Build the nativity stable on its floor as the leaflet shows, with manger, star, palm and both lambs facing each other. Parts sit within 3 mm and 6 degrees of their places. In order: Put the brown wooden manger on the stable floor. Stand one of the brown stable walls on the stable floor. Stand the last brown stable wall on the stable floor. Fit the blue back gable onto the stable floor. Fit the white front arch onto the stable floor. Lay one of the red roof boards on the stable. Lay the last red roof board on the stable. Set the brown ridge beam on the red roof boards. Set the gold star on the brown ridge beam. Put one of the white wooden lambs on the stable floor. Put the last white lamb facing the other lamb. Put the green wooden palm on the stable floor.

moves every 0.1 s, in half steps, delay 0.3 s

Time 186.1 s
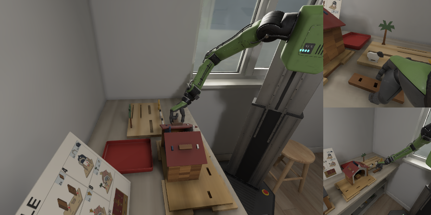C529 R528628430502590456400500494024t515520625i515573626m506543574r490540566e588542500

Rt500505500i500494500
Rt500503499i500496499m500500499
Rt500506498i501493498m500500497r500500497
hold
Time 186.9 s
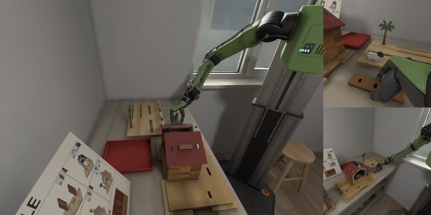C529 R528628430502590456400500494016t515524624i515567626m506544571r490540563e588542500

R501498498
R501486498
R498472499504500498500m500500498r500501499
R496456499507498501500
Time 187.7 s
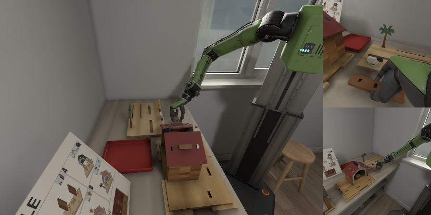C529 R527619430503592460400500492016t515524624i515567626m507544566r490541559e580531502

R459470503496464502500
R462466503496464502500
R466462501496464502500
R470458502497464500500
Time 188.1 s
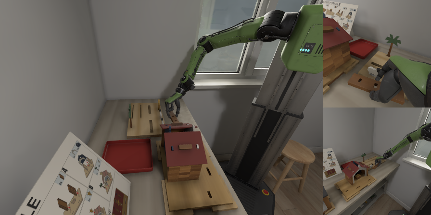C529 R519612430511591460405497468016t515524624i515567626m507544566r490541559e570520499

R472454503497464500500
R475450503497464500500
R477446502498464499500
R480442502500464497500
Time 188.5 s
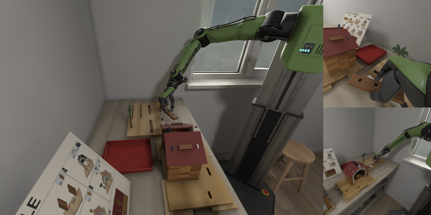C529 R512603430521590462418496443016t515524624i515567626m507544566r490541559e562510494

R483438502500464497500
R486434501501464496500
R492430501501464496500
R494428501499464494500
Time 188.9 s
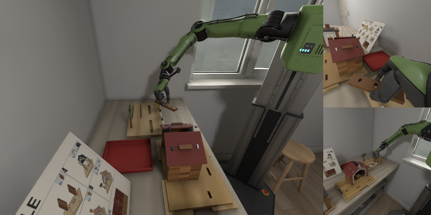C529 R508591431531590469436496423016t515524624i515567626m507544566r490541559e556501488

R497428500501464493500
R497438500501470493500
R498450499502478494500
R501470498501488496500
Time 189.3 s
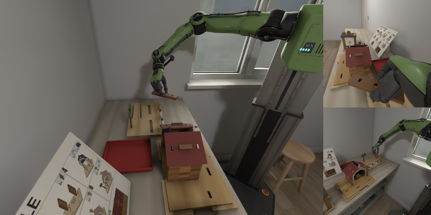C529 R507576432542589479458498409016t515524624i515567626m507544566r490541559e551493480

R503490500
hold
R502500501500500500500
hold
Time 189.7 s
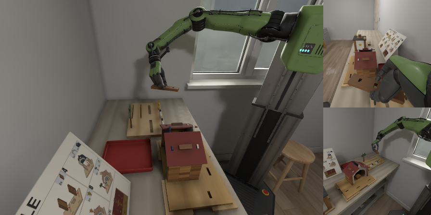C529 R506569432546588485468500405016t515524624i515567626m507544566r490541559e549490476

hold
R501500498
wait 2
B500500501
B500500508
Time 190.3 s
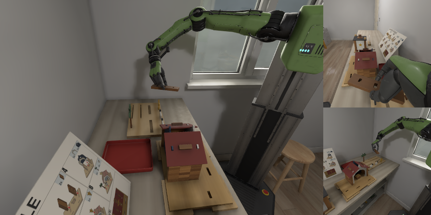C529 R507569432546587485468500405016t515524624i515567626m507544566r490541559e549490476

B500500522
R501500496 B500500539
B500500553
B500500563
R501498496 B500500569
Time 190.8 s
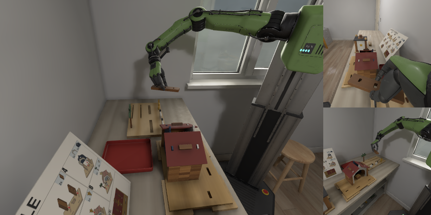C529 R507569426547587486472500404016t515524624i515567626m507544566r490541559e546490469

B500500571
B500500570
B500500564
B500500555
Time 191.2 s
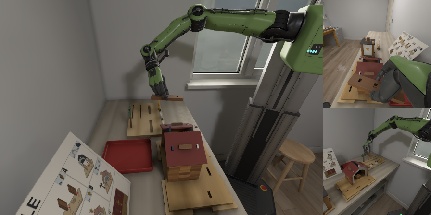C529 R510569393548587496491500400016t515524624i515567626m507544566r490541559e541490443

B500500543
R500500503 B500500529
R499500504 B500500513
R498500506
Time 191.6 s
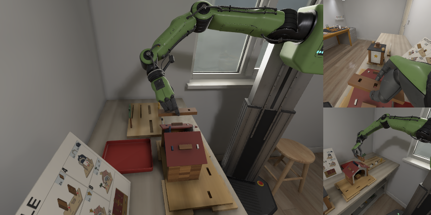C529 R520569365548587505509500400016t515524624i515567626m507544566r490541559e540490421

hold
hold
hold
hold
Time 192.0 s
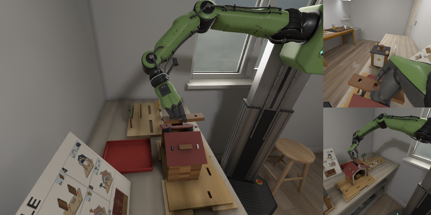C529 R522569360548588506513500401016t515524624i515567626m507544566r490541559e540490418

R500502500
R500512500e500512500
R502522501e500524500
R500522500e500524500
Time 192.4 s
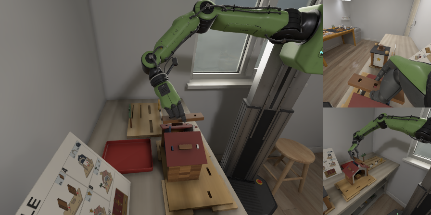C529 R522569360548588506513500401016t515524624i515567626m507544566r490541559e540490418

R498512499e500512500
hold
R503498500
hold
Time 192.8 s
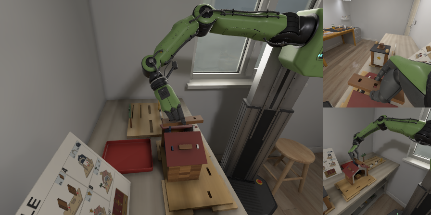C529 R522573360548587506513500401016t515524624i515567626m507544566r490541559e540494418

hold
R501508498499502502500
R503516497499504504500
R503514497499502504500
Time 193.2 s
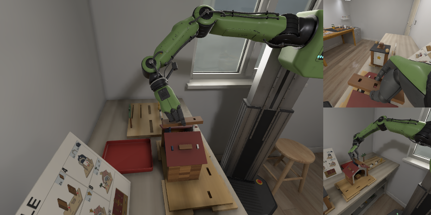C529 R522573360548587506513500401016t515524624i515567626m507544566r490541559e540494418

R501510498499500504500
R501512498499500504500
R503512500499500504500
R502512501499500504500
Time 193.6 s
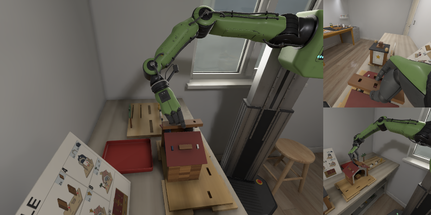C529 R522576359546589505511500401016t515524624i515567626m507544566r490541559e540495419

R502510501
hold
hold
hold
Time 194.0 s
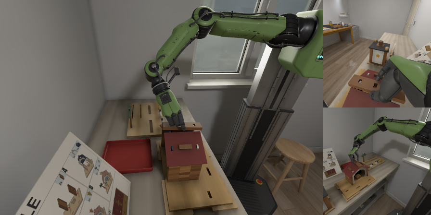C529 R522579360543590504511499401016t515524624i515567626m507544566r490541559e540495419

R500500500t500504499i500496499
Rt501500500i500499500
Rt500498500i500501500
Rt500497500i500503500
Rt500496500i500504500
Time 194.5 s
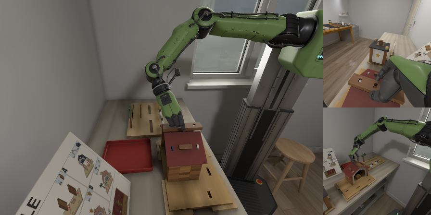C529 R522579360543590504511499401017t515524624i515567626m507544566r490541559e540495419

Rt500494500i500508500m500500502r500500502
Rt500497500m500500505r500499504
Rm500500506r500499505
Rm500500505r500499505
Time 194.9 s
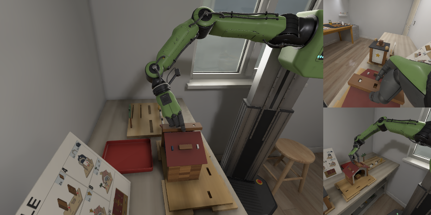C529 R522579360543590504511499401022t515520624i515571626m507544566r490541559e540495419

Rm500500503
Rm500500502
hold
hold
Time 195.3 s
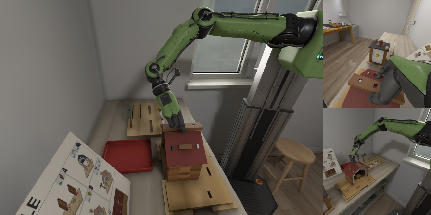C529 R522579360543590504511499401027t515518624i515576626m507543572r490540565e540495419

R498488499500500497500t500503500i500496500
R498474499501500493500t500506499i500493499m500500497r500501498
R498456499502500488500t500501500i500499500m500500501r500500501
R498448499501500486500i500502500r500500501
R500466500502498488500
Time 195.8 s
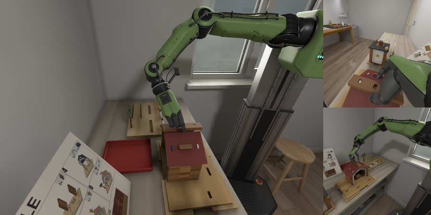C529 R522576359545589504511499401023t515520624i515573625m507543573r490540565e540495419

R500488500
Rt500499500
hold
hold
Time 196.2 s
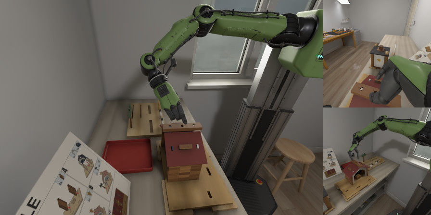C529 R522569359552585506512499401024t515520624i515575625m507543575r490540566e540494418

B500500492
B500500477
R500500503 B500500460
R498500506 B500500446
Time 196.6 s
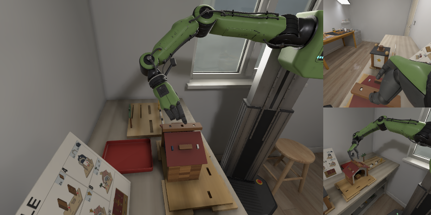C529 R521569360552585506511499401025t515519624i515575625m507543575r490540566e540494419

R498500506500502500500 B500500436
B500500431
B500500430
B500500434
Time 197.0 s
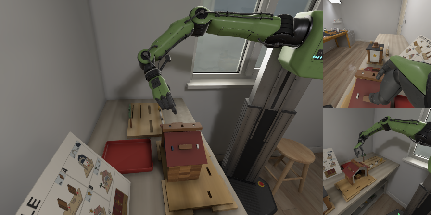C529 R512569384552585498496500400025t515519624i515575625m507543575r490540566e540494438

B500500442
B500500453
B500500467
R503500497 B500500484
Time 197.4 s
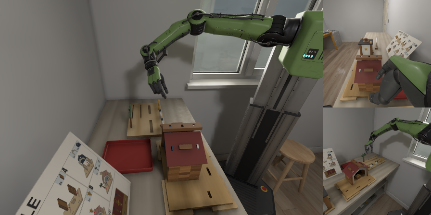C529 R507569416551585487476499403025t515519624i515575625m507543575r490540566e545494464

R502500494
hold
hold
hold
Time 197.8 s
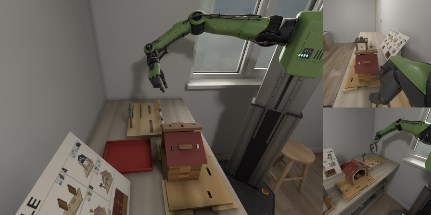C529 R507569426550585484470499405025t515519624i515575625m507543575r490540566e547494472

R502498501
hold
hold
R483520499499508514500t500502500i500498500
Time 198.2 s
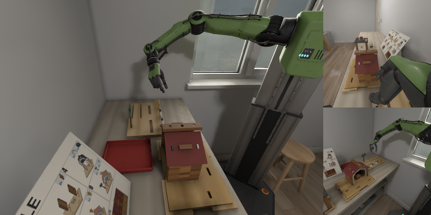C529 R506569425550585484471500404025t515519624i515575625m507543575r490540566e547494471

R466538498497516529500t500505500i500495500
R458544502498520532500i500495500
R456540503499520533500t500504500i500495500
R456538503501520534500t500503500i500496500
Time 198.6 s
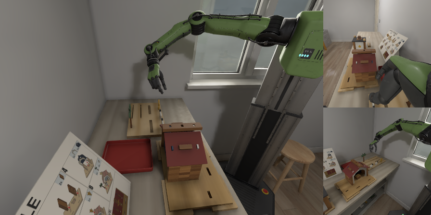C529 R502573425540589481466495406022t515521624i515573626m507543575r490540566e548496473

R455536505502520532500t500501500m500500499
R457534509503522531500t500505499i500494498m500500497r500500498
R457532514506522531500t500501500i500498500m499500500r500499500
R461532517509522530500t500504499i500495499m500500499r500500499
